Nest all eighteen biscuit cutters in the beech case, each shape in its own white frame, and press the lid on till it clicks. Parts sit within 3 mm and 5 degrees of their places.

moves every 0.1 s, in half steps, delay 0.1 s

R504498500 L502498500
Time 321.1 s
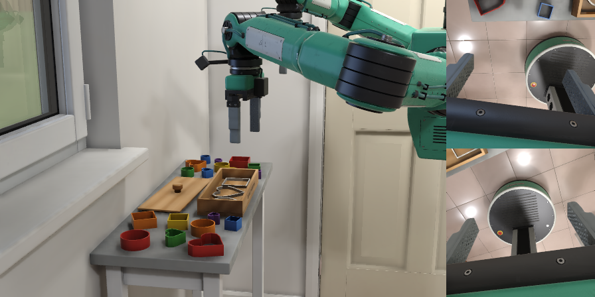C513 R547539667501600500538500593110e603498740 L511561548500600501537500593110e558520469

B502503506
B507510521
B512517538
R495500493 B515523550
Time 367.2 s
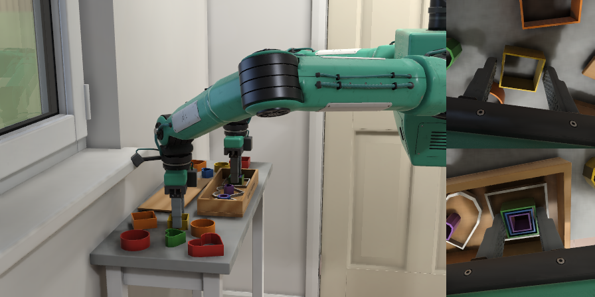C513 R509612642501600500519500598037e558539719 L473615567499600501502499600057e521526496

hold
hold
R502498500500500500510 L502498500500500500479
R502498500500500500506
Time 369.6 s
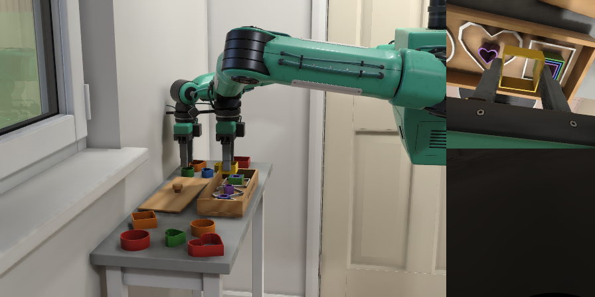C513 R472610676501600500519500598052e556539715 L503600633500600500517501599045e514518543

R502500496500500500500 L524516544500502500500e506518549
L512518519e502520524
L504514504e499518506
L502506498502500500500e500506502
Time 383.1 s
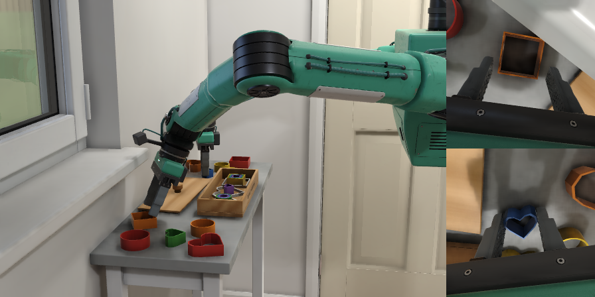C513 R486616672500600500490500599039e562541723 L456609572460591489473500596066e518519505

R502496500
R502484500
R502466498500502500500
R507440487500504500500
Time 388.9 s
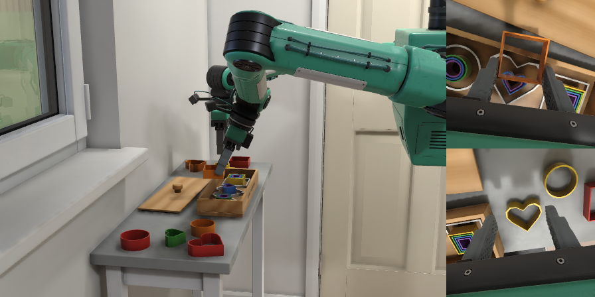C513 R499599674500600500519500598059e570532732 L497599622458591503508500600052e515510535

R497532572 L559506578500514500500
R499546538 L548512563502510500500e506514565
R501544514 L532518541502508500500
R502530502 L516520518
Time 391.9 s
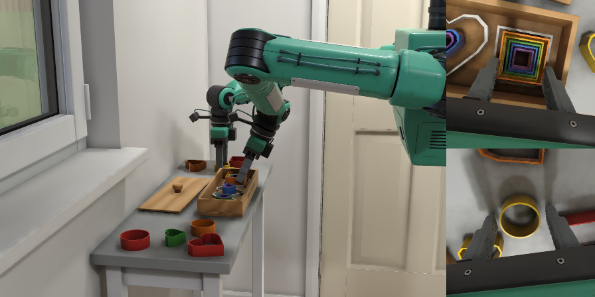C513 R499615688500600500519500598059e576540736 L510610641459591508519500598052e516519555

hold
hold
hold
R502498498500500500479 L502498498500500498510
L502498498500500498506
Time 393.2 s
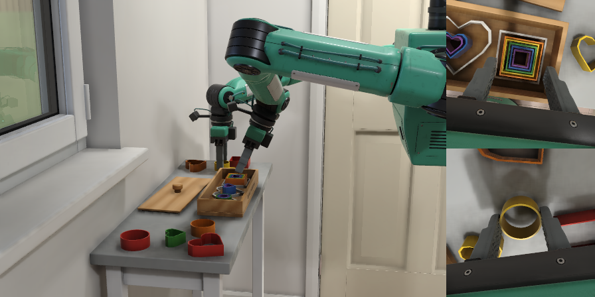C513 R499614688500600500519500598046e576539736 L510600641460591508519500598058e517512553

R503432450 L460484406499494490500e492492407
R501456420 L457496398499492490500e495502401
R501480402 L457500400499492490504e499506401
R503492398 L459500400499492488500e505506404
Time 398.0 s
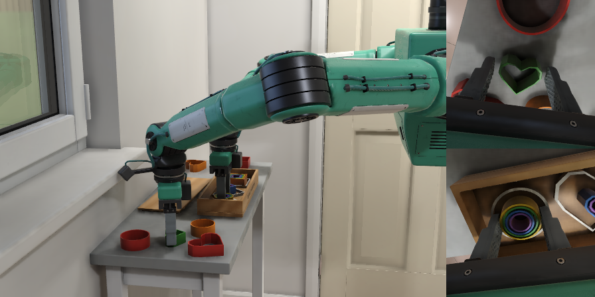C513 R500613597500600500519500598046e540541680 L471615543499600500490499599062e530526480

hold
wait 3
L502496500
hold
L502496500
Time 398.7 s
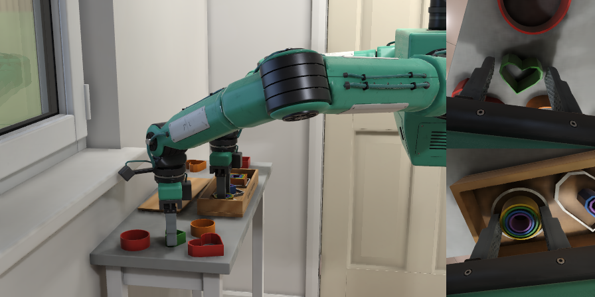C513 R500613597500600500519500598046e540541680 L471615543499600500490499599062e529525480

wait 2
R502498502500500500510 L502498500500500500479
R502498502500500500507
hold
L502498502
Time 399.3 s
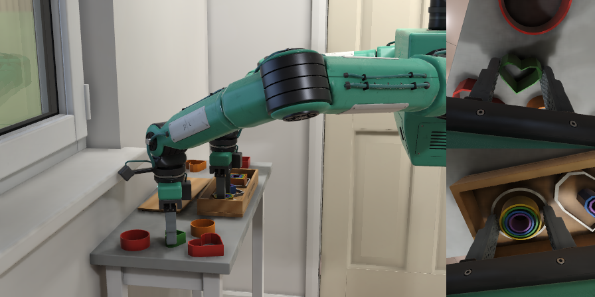C513 R500613597500600500519500598053e540541680 L471615542499600501490499599049e530525480

R502496500 L502496502
R502484500 L502484502498500500490
R502466500 L504468502
R504438504 L507444513500502500500
R505416511 L512424525500504500500
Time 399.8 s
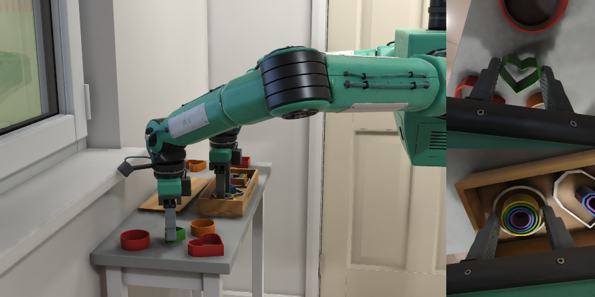C513 R500609597501600500519500598053e540539680 L471612543499600500490500599049e530523479

R506430545 L523434554500508500500e490470523
R508468585 L535464583500510500500e476478544
R510492609 L539486600498510500500e469490555
R510498613500498500519 L541494602500510500500e468494559
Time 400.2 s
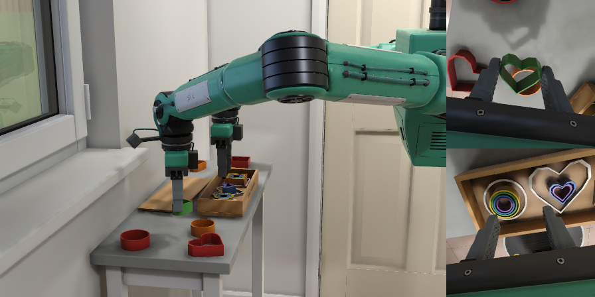C513 R501596607500600500519500598053e542532690 L475600554499600500495500600049e528517483

R512498612 L541498598500510500500e470496562
R512498610 L541498598500512500500e470498570
R512498610 L541498598500512500500e471498572
R512498612 L541498600502510500500e473502576
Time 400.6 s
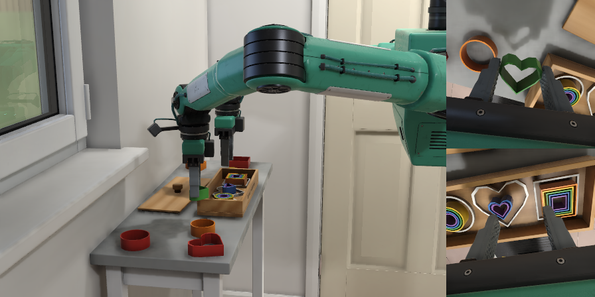C513 R503596631500600500518500598053e552532710 L483599576499600500503501600049e522516497

R512498610 L541498600502510498500e475506580
R510500609500498500500 L541500600500512498500e478504584
R510512605 L541500598500510500500e482502585
R511528599 L539500596500510502500e486506585
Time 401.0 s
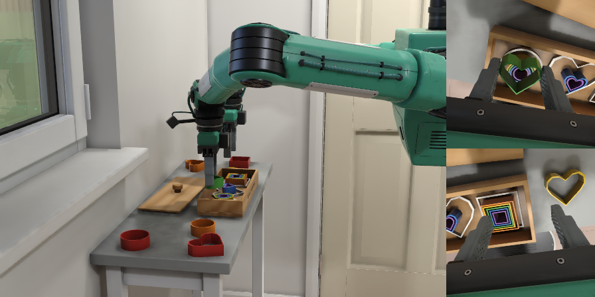C513 R505596656500600500518500598072e565531727 L492599598500600500512500599049e516515514

R506544567 L533506581502508500500e489512575
R501558528 L526514565502506500500
R502552504 L517518538
R502532498 L509518515
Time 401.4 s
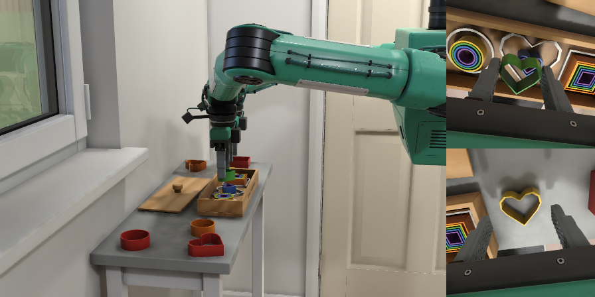C513 R506606671500600500517500598072e573535734 L499601617500600500518500598049e514517531

R502512496 L504510502
L504504498500502500500
hold
hold
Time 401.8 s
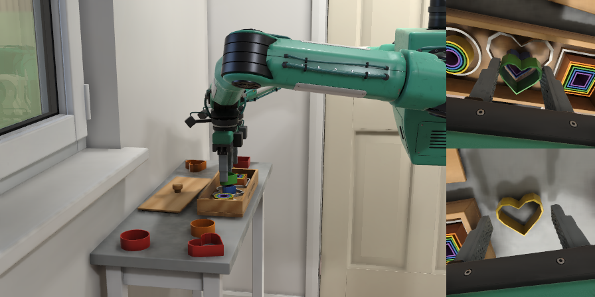C513 R506610671500600500517500598072e573538734 L500604619500600500519500598049e514519533

R500498498
hold
hold
R501498494 L500498496
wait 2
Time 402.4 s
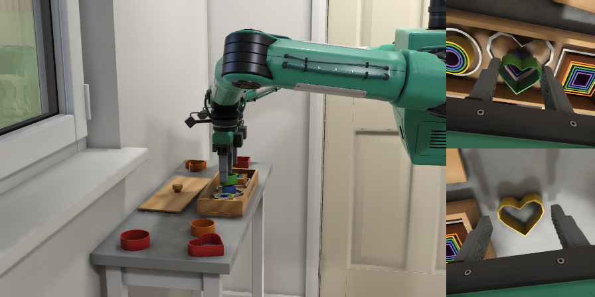C513 R506611670500600500517500598072e572538734 L500604619500600500519500598049e514519533

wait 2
R500500500 L504502496
R500504500 L504506496502500500500
R502506500 L502508496
R502506500 L502510498
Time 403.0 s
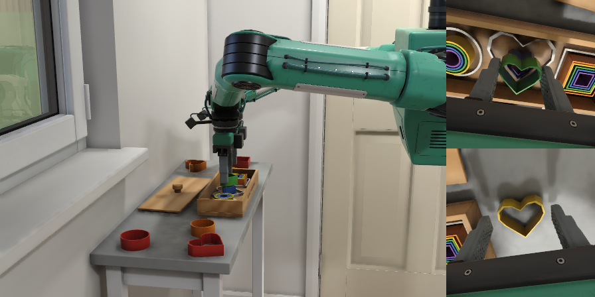C513 R506611671500600500517500598072e572538733 L500605619500600500519500598049e514519532

R502506500 L502510498
R502506498 L502508498
R502506498 L502508498
R500504498 L502510498
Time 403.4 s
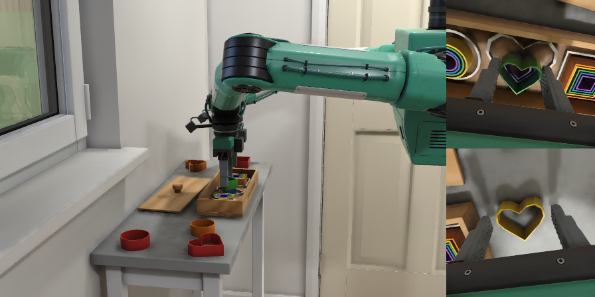C513 R506613671500600500517500598072e572539733 L500607619500600501519499598049e514521532

R500504498 L502510498
R502506498 L500510498
R502506498 L500510498
R502504498 L502508498
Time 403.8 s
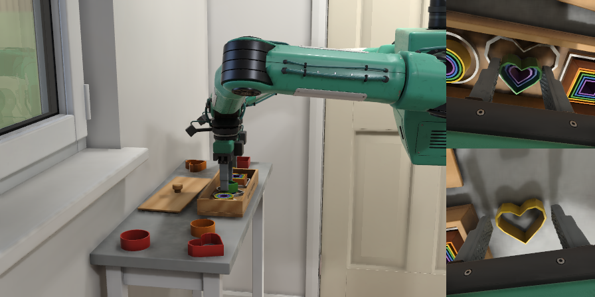C513 R506615671500600500517500598072e572540733 L500610618500600501519499598049e513522533

R502504498 L502506500
hold
hold
hold
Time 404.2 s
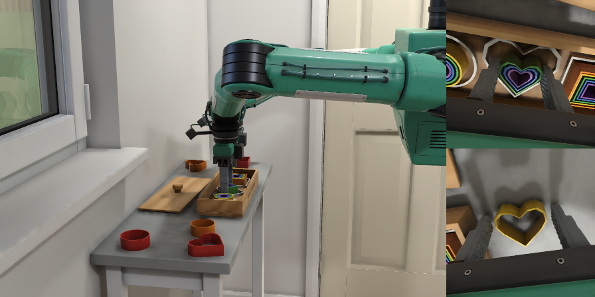C513 R506616671500600500517500598072e572540733 L500612619500600501519499598049e513523533

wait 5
R500498498500500500479 L502498498500500500510
L502498498500500500506
hold
hold
R502490498 L500490498
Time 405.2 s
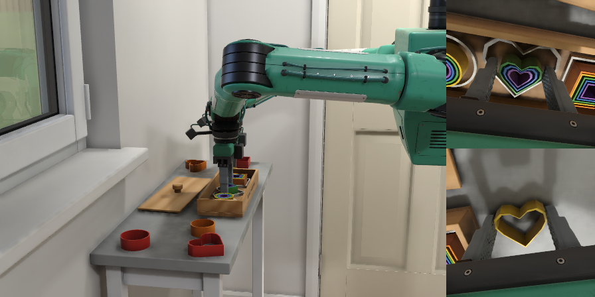C513 R506616671500600500517500598060e572540733 L500612619500600501519499598055e513523533

R502478498 L500476498
R501456494 L501454492
R501432486 L499434484
R499426466 L493436463
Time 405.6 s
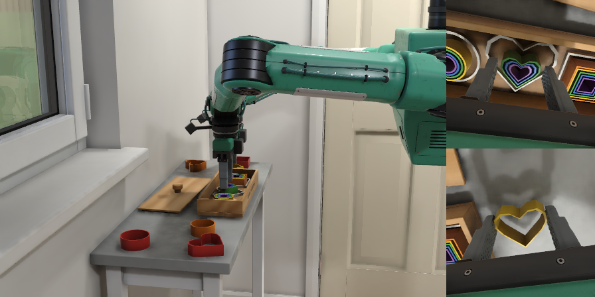C513 R506611670500600500517500598060e572538733 L500607618500600501519499598055e514521532

R496446433 L485462426e510476433
R492470409 L477490399e512492417
R491486397500502498500 L474498391e516498409
R493496397 L476498393500500500512e520502411
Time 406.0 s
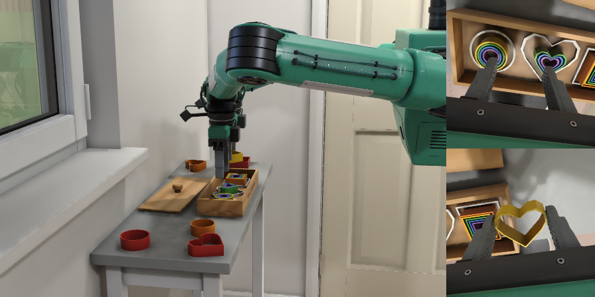C513 R504600658500600500517500598060e565534727 L497598604499600501519499598055e516516517

R495500399 L477498396e524504416
R493498401 L477498396e528506418
R493502401 L476498393e531506421
R494508413 L475504395e533508427
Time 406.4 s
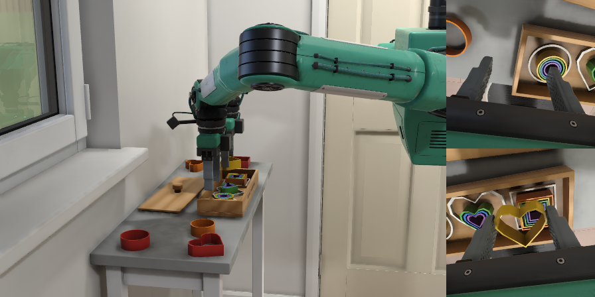C513 R503599635501600500518500598060e553534712 L491598581499600501519499598067e522516497

R496518433 L477512399e532514435
R500524460 L481526418e524518452
R501522484 L489544449
R502516498 L496548478
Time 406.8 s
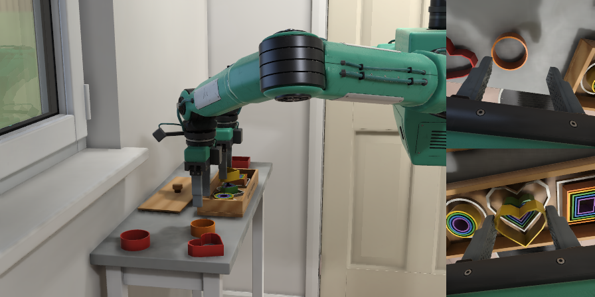C513 R501603620501600500518499598060e547536700 L486601559500600501519499598067e529518482

L501536494
L502520500
hold
L502498500
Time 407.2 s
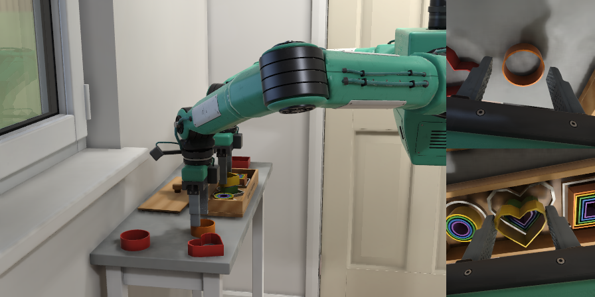C513 R501605620501600500518500598060e547538700 L485610556500600501519499598067e529522481

hold
hold
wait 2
R504498504 L504498504
L503498506
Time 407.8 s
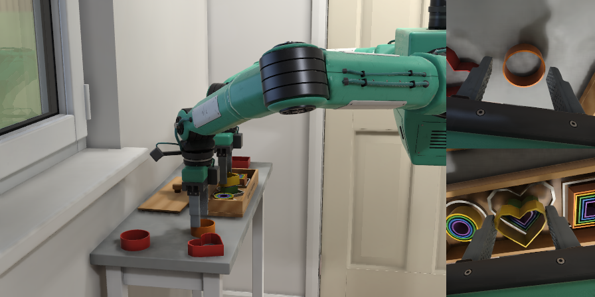C513 R501605620501600500518500598060e547538700 L485610556500600501519499598067e529522481

R504498504
hold
hold
hold
R502500500500502502500 L504498500
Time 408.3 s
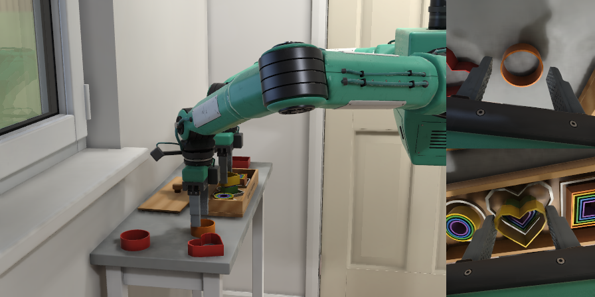C513 R501605620501600500518500598060e547538700 L486610556500600501519499598067e529522481

R502504500 L508500503
R502506500 L510504503
R502508500 L508506503
R502510500 L506506501
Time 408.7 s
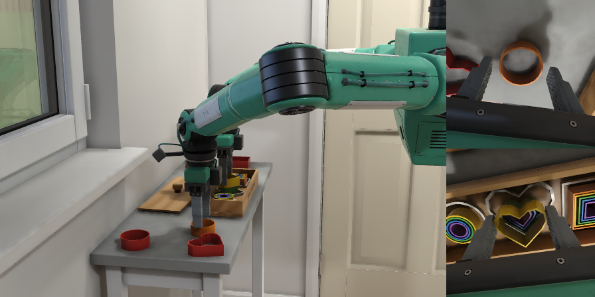C513 R501606620500600500519500598060e547538700 L487611557500600501519499598067e529523481

R502510502 L504506500
R502510502 L502506502
R502510502 L502506502
R502510500 L502506502
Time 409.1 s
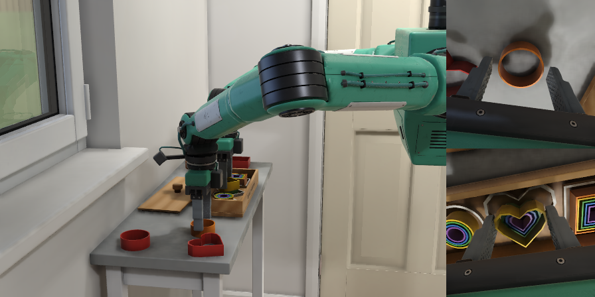C513 R501609620500600500519500598060e547539700 L487613557500600501519499598067e529523481

R502508500 L502506500
R502508502 L502504500
R502510502 L502504500
R502508502 L502504502
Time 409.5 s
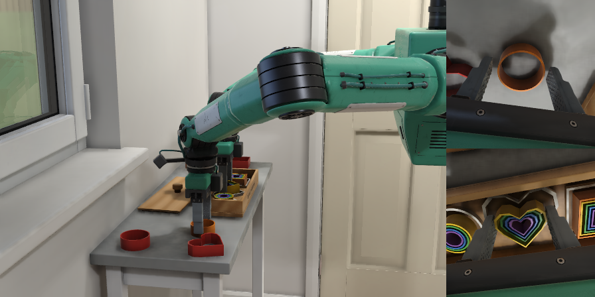C513 R501612620500600500519500598060e547541700 L487614557500600501519499598067e528524481

hold
hold
R502500500500500500510 L504498500500502500479
R502500500500500500506
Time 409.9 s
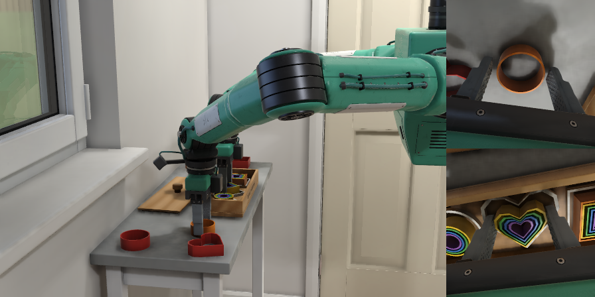C513 R501612620500600500519500598063e547541700 L487615557500600501519499598067e528525482

hold
hold
R502496502
R502486502 L502488502
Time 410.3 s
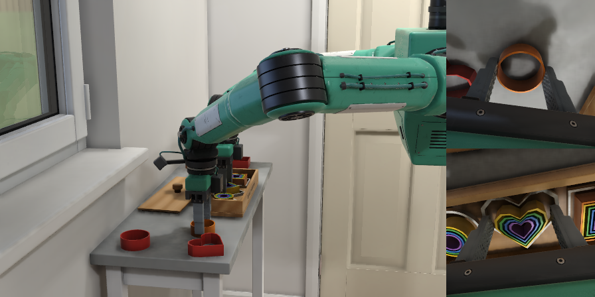C513 R501613620500600500519500598065e547541700 L487615557500600501520499598053e528525481

R502472502 L502474502
R504448500 L503450506e502474502
R502422502 L507428517
R495428528500502500500 L516434544
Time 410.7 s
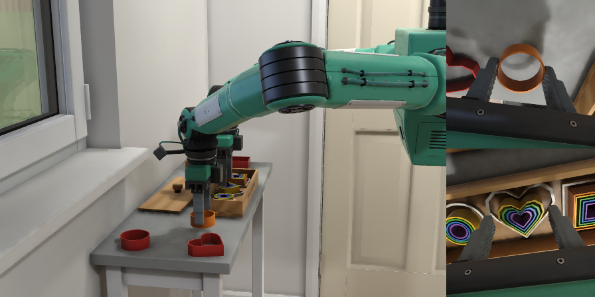C513 R501604620500600500519500598066e547538700 L487607558499600501520499598053e529522481

R484458565500504500500 L525456575498500500500
R476482590500506500500 L528480593e463488571
R473494600500508500508 L529492597e465490573
R473498598500510500500 L530498593e467498577
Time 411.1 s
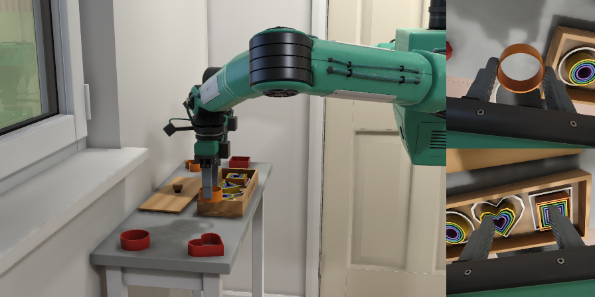C513 R497596635500600500523500597066e551533708 L492600574500600500520500598053e525517490

R473498598500510500500 L530502591e469504579
R473498598502508500500 L525508579e476504568
R475498598502508500500 L520516562
R473498596500508500500 L514518539
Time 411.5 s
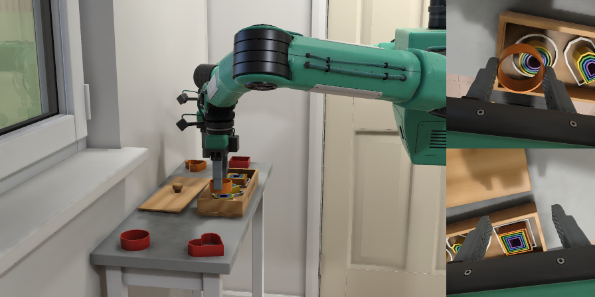C513 R490596656500600500529500596074e558533718 L497601593500600500520500598053e518516506

R473496596500510500500 L507518517
R473498596502510500500 L502512502
R473500596502508500500
R476514590500508500500e509502511 L502498498
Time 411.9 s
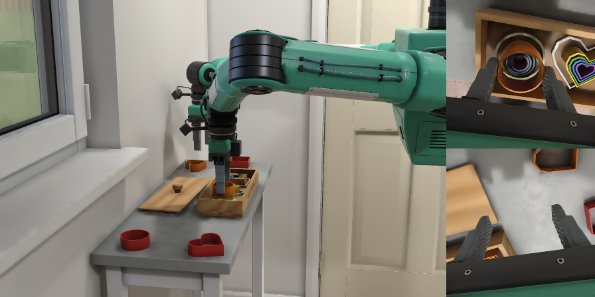C513 R484596678501600500536499593074e563533725 L498605596500600500520500598053e517518511

R478530582500508500500e504510504
R485544555
R494556522
R500546502
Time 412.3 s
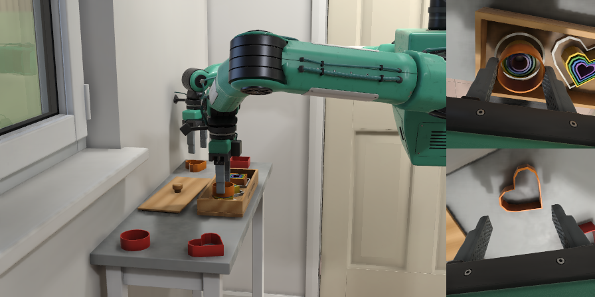C513 R480604693501600500540500592074e566535727 L498604596500600500520500598053e517519511

R502530498
R502512498
R502504498
hold
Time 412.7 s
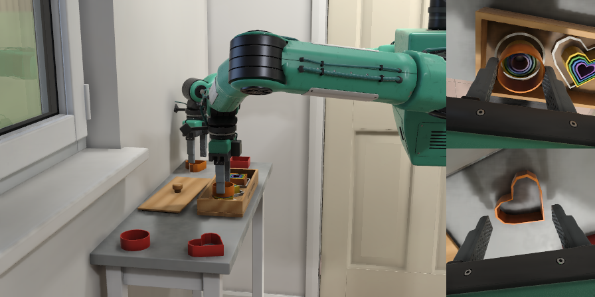C513 R480610693501600500540499592074e565539727 L498604596500600500520500598053e517519511

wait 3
R502496496 L502498498
L502500496
R500496496
hold
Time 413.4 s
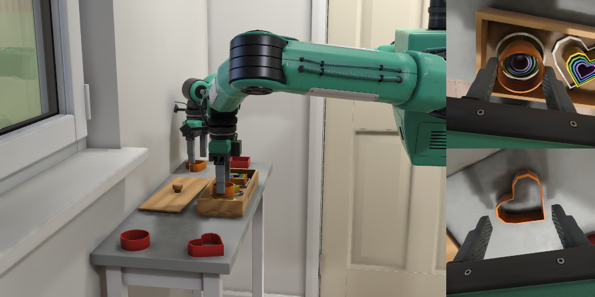C513 R480610693501600500540499592074e565539727 L498605596500600500520500598053e517519511

R502498498
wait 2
R502500500 L502500500
R500502502 L504502500502500502500
R500504502 L504506500
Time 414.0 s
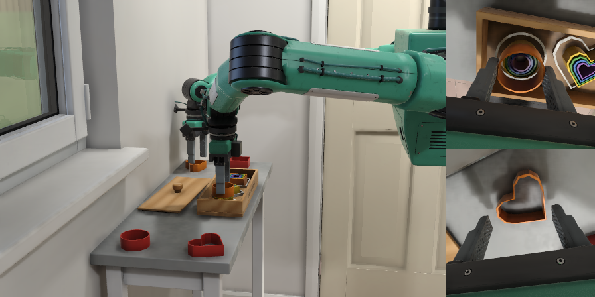C513 R480610693501600500540499592074e565539727 L498605596500600500520500598053e517519511

R500506500 L502510498
R502506498 L500510498
R502506498 L502510498
R502506500 L502510498
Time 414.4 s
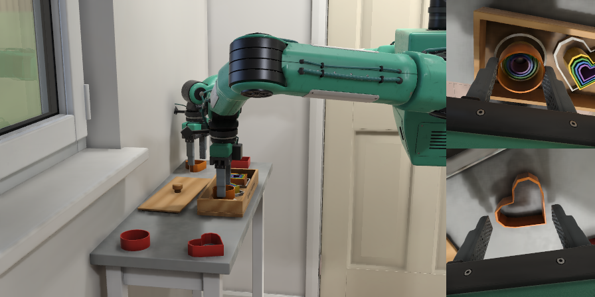C513 R479612693501600500540499592074e565540726 L499607596499600501520499598053e517520511

R502506500 L502510498
R502506498 L502510498
R502508498 L502510498
R502508500 L502508498
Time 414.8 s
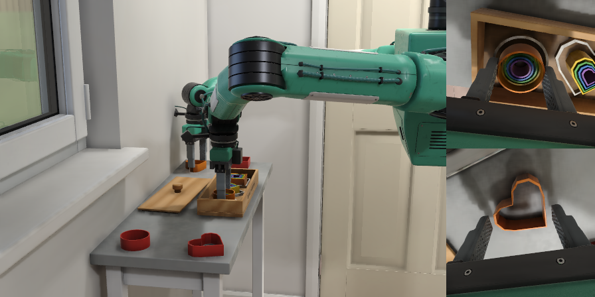C513 R480614693501600500540499592074e565541726 L499609596499600501520499598053e516522511

R502506500 L502508500
R502502498 L502506500
R502500498
hold
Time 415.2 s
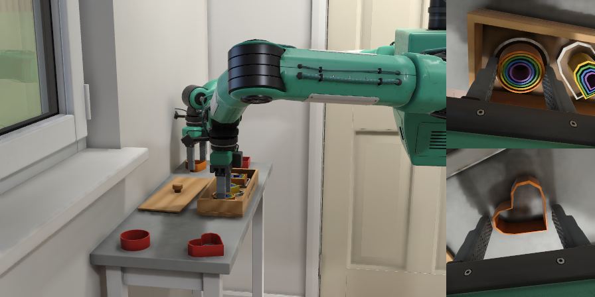C513 R480616693501600500540499592074e565542726 L499612596499600501520499598053e516523511

hold
R502498498500502500479 L502498498500500500510
L502498498500500500507
hold
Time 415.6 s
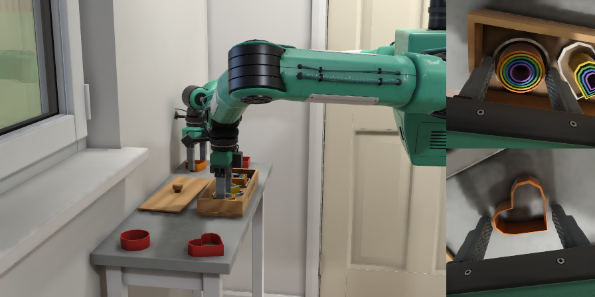C513 R480616693501600500541499591063e565542726 L499612596499600501520499598063e516523511

hold
R500496500
R502486500 L500488500
R502470498 L500472498e502482500
R505448488500502502500 L499448494
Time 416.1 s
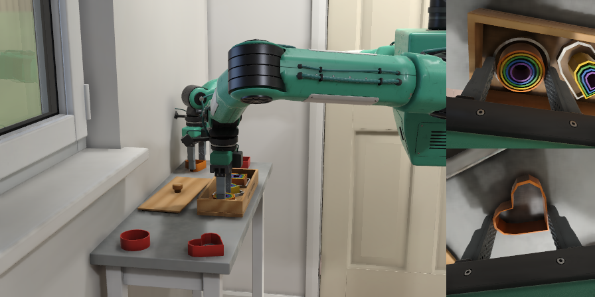C513 R479615693501600500541499591061e565541726 L499611596499600501520499598060e516522511

R508426477500506500500 L495426489
R517434449500512500500 L473438465501500506500
R526460418500518500500 L448470437503500512500e519486446
R531484400500520498500 L431494421503500514500e519498444
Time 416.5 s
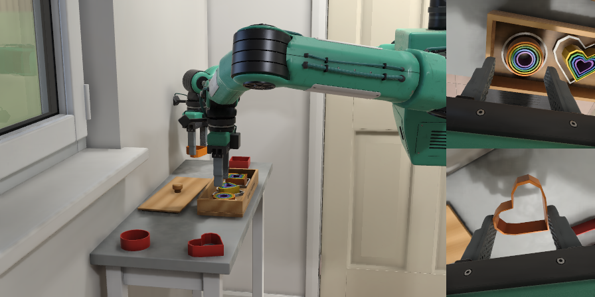C513 R481602688500600500545500589061e565536727 L496598593497600501520499598060e518516506

R532494396500520498500 L427498417503500514514e521504442
R531500398500520500500 L429498419503500516500e523508442
R533498401500520500500 L429498419502500518500e525510442
R533498401500520500500 L429496419504500520500e525510448
